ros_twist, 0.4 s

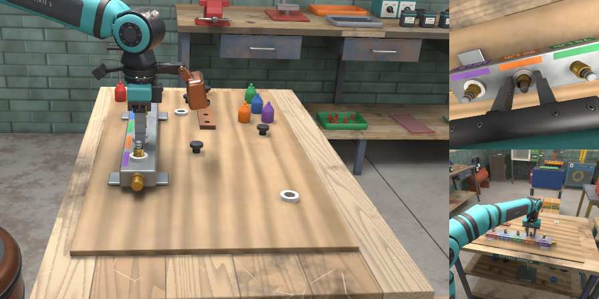R 671 -200 74, -1 0 -100, -7 100 0, 35. Camera 788 -1309 525, 5 92 -40, 100 -4 5

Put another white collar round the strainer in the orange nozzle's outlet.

twist: {linear: {x: 0.001, y: 0.000, z: -0.003}, angular: {x: 0.00, y: -0.01, z: 0.00}}
gripper: {position: 0.027}
